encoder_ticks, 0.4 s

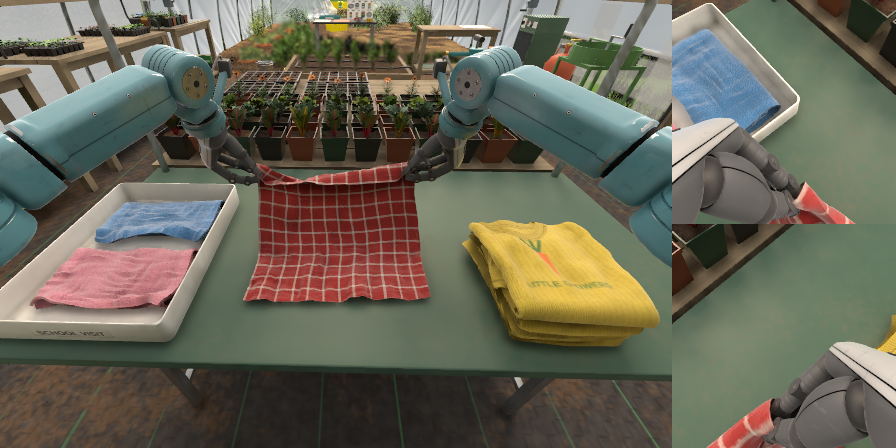R joints 105 23 -77 58 77 -83 123, 723 -153 154, 25 66 -70, 23 -75 -62, 0, tips 14 41 125, 21 48 125, 5 45 123. L joints 104 24 -75 59 75 -84 122, 722 165 155, 25 -66 -71, -22 -75 62, 0, tips 12 -45 124, 22 -47 125, 2 -49 125. Torso joints 189. Base. Head 0 40. Camera 206 0 450, 77 0 -64, 0 -100 0
3244,2313,1167,2708,2921,1107,3448,0,14,41,125,21,48,125,5,45,123,3234,2326,1193,2714,2902,1091,3437,0,12,-45,124,22,-47,125,2,-49,125,189,0,0,2048,2048,2504

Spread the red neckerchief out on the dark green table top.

3246,2305,1165,2696,2918,1106,3443,0,19,75,108,18,26,113,5,38,119,3234,2321,1192,2705,2899,1094,3435,0,19,-76,108,18,-27,114,5,-39,119,189,0,0,2048,2048,2504
